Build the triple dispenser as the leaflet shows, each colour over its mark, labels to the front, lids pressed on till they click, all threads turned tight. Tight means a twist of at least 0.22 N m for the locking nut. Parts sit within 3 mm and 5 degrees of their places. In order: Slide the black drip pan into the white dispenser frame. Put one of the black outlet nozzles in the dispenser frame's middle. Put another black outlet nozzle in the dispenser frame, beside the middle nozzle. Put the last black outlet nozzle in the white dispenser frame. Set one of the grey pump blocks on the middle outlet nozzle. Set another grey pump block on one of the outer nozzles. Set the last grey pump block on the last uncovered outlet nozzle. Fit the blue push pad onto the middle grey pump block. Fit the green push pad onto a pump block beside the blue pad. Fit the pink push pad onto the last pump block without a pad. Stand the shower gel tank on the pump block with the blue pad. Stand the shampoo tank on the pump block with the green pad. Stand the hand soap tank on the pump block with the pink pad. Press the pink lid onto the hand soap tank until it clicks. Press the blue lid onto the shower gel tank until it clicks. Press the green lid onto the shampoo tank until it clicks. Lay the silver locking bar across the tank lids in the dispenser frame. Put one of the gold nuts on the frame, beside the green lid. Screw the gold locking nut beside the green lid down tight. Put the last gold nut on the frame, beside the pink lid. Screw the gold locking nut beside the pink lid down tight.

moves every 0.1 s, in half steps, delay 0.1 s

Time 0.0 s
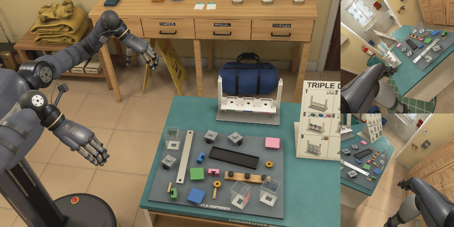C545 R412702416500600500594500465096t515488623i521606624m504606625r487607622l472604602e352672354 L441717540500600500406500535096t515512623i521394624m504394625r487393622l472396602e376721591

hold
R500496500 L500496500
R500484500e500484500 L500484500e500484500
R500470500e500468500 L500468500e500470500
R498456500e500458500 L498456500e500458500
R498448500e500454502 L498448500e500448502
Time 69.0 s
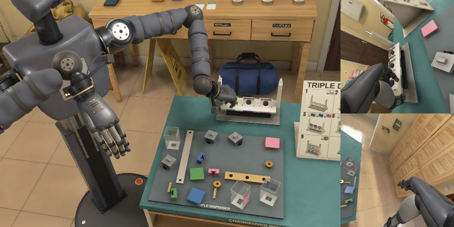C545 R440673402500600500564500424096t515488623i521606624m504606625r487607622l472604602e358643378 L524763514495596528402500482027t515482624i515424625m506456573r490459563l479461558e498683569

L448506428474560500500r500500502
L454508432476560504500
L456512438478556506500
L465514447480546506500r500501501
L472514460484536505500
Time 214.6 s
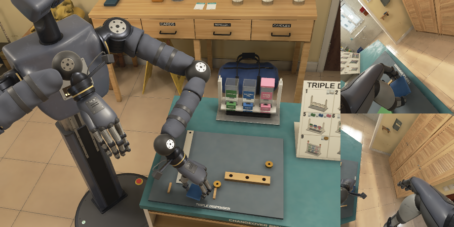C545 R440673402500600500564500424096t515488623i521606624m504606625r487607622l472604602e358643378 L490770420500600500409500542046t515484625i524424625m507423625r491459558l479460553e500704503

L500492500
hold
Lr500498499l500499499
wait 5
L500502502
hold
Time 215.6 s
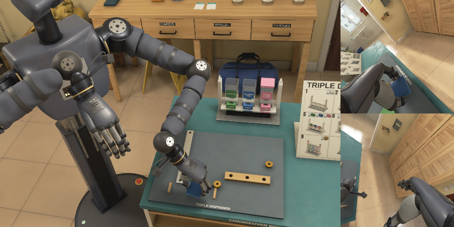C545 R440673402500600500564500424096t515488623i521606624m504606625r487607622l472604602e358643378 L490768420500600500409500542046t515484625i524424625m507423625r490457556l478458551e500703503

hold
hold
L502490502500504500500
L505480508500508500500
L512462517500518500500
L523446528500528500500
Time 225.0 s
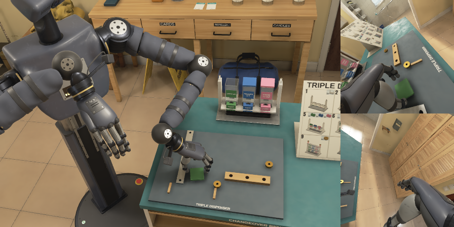C545 R440673402500600500564500424096t515488623i521606624m504606625r487607622l472604602e358643378 L491772444500600500400500499057t515489625i524417625m506417625r490460566l479461559e501706514

L500528500
L500518500
L500510500
hold
hold
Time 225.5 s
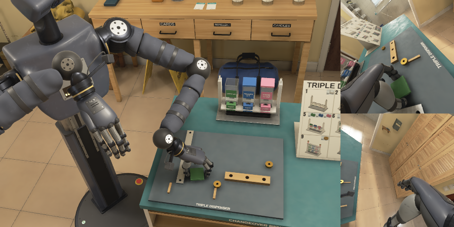C545 R440673402500600500564500424096t515488623i521606624m504606625r487607622l472604602e358643378 L492778444500600500400500499057t515489625i524417625m506417625r490460566l479461559e500709514

Lt500496500i500504500m500504500
Lt500489500i500511500m500511500
Lt501491499i500504500m500504499l500500499
Lt500501500m500499500l500501500
Lt501486498i499505499m500505498r500500499l500500499
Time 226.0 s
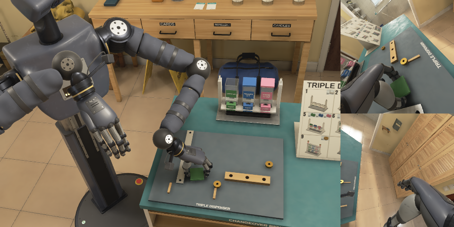C545 R440673402500600500564500424096t515488623i521606624m504606625r487607622l472604602e358643378 L492778444500600500400500499049t515485625i524422626m506422625r490460566l479461559e500709514

Lt502474495i499514498m500514497r500500497l500500498
L500498500t503464490i498519496m499519495l501500497
L500494500r500500497l501500497
L500488500t503464489i498519496m499518495r500500497
L498480500i499519496l500500498
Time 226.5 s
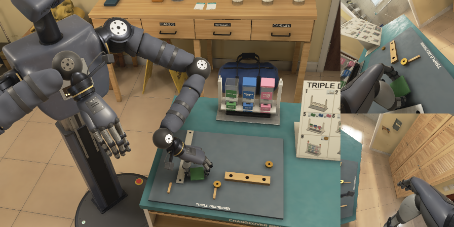C545 R440673402500600500564500424096t515488623i521606624m504606625r487607622l472604602e358643378 L492777444500600500400500499046t515484624i523423625m506423625r490460562l479461556e500708514

L498472500r500500497l500500498
L500466500
L502466500r500499497l500499498
L502474500e508484499
L500484500
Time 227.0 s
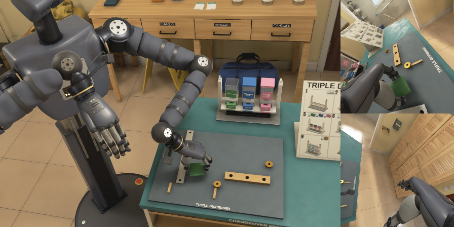C545 R440673402500600500564500424096t515488623i521606624m504606625r487607622l472604602e358643378 L492769444500600500400500499046t515483624i524423625m506423625r491459558l479460553e501706514

L500492500t502464489r499499498l500499498
hold
hold
L500492502500502500500
L502482502500504500500r500498499l500499500
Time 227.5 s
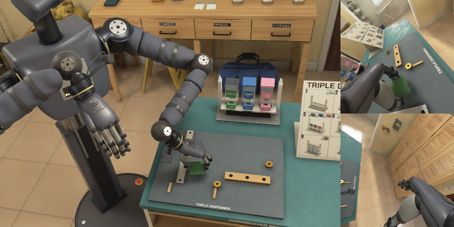C545 R440673402500600500564500424096t515488623i521606624m504606625r487607622l472604602e358643378 L492768444500600500400500499046t514483624i524423625m506423625r490458556l478459551e502704514

L506468505500512500500
L513454511500524500500
L524438518500540500500
L530426525500552502500
L535420531500562502500e519424603
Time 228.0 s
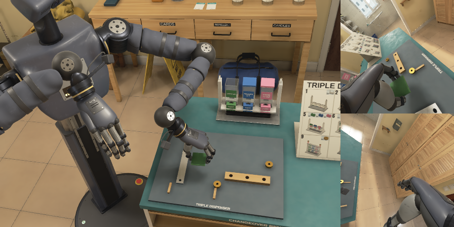C545 R440673402500600500564500424096t515488623i521606624m504606625r487607622l472604602e358643378 L495756447500600500402500522046t514483624i524423625m506423625r490457556l478458551e506698522

L539418533500568500500e508422616
L541422537498568500500
L542430543500566502500
L545442556500562502500
L548456570500556500500
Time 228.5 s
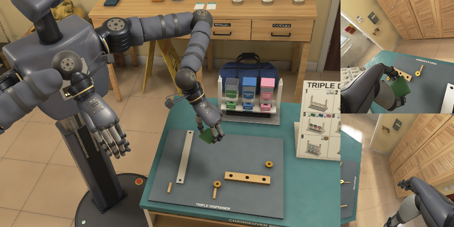C545 R440673402500600500565500424096t515488623i521606624m504606625r487607622l472604602e358643378 L506736457500600501433499574046t514483624i524423625m506423625r490457556l478458551e506679551

L554474588498548500500
L555488602498544500500
L556496612500542500500
L556498616500540500500
L554498616500540502500
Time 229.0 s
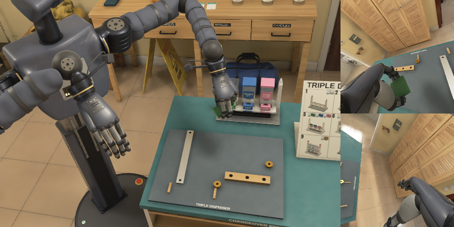C545 R440673402500600500565500424096t515488623i521606624m504606625r487607622l472604602e358643378 L521731483500600500470500595046t514483624i524423625m506423625r490457556l478458551e492671579

L548500616500540502500e459492542
L540500617500540500500e465500533
L532498616500540500500
L522502611502538500500
L512508597502532500500
